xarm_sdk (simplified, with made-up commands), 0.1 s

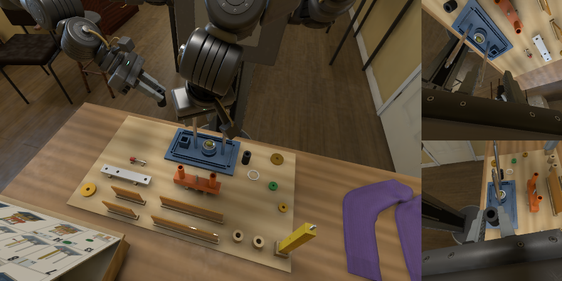R 417 -123 1044, -15 73 -67, 98 19 -1, 23. L 502 17 1074, -31 -22 -93, 58 -82 0, 44. Base. Camera 829 128 1442, -59 -14 -80, -26 96 2
right.set_servo_cartesian([416.8, -122.9, 1044.5, -179.5, -47.8, 100.8])
right.set_gripper_position(177)
left.set_servo_cartesian([502.2, 16.6, 1073.7, -179.9, 22.1, 35.2])
left.set_gripper_position(343)
base.move(0.0, 0.0, 0.0)

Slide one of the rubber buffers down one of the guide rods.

right.set_servo_cartesian([417.7, -71.5, 1094.2, -179.9, -48.2, 100.6])
right.set_gripper_position(165)
left.set_servo_cartesian([532.3, 77.2, 1092.5, -180.2, 33.1, 43.1])
base.move(-0.1, 0.0, 0.0)
